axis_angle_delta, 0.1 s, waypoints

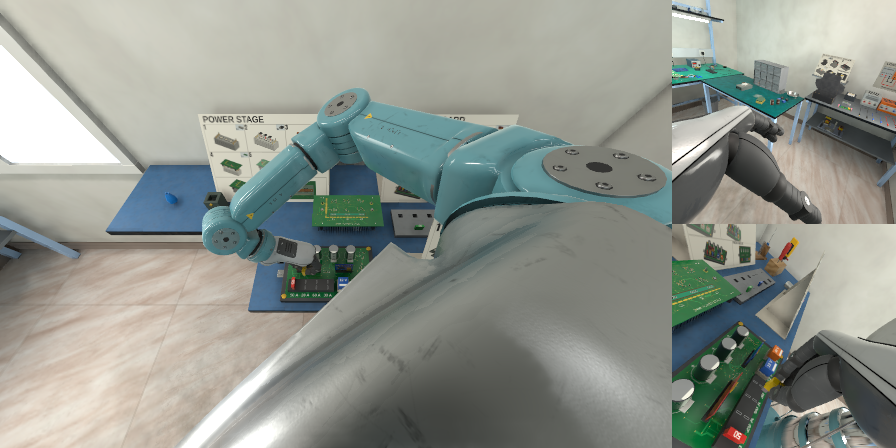R 304 -144 931, -2 -5 -100, -73 -68 5, 2, tips 15 38 124, 21 56 126, 4 56 125. L 421 297 1185, 76 11 -64, 15 -99 0, 96, tips 15 12 123, 21 -106 124, 4 -106 125. Base. Head -44 56. Camera 91 -48 1447, 40 -39 -83, -69 -72 0

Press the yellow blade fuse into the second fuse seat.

right position: 0.1 1.2 -5.2; rotation: 0.17 -0.17 0.97 3.0; gripper: 0.0; thumb: 0.2 1.6 -0.6; index: -0.1 -1.1 -0.5; middle: 0.1 -0.6 -0.3
left position: -0.1 -0.1 0.0; rotation: -0.10 -0.57 -0.81 0.1
base: 0.0 0.0 0.0
head: 0.5 -0.2
